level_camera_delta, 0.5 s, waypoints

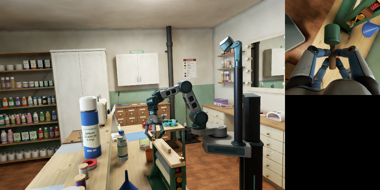R 60 410 1060, -1 92 -39, -100 3 8, 23, tips 0 -20 155, 20 0 156, 0 21 156, -21 0 156. Base. Camera 564, -1 10 99, 100 6 0

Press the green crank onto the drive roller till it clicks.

R481583414484543461485t499526483i460499467m494460469r540499471 B500500500
